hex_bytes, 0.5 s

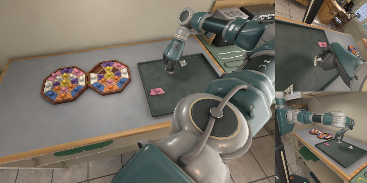R 175 470 446, -1 100 1, -51 0 -86, 8, tips 14 34 124, 24 56 126, 6 58 125, -10 42 56, -22 42 51. Base. Head -46 57. Camera 1342, 0 84 54, 100 0 0

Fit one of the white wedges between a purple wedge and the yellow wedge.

5749167B17FE8099CCFFF8098187F48037F37F68027F17EF800800800800800800800800800800800
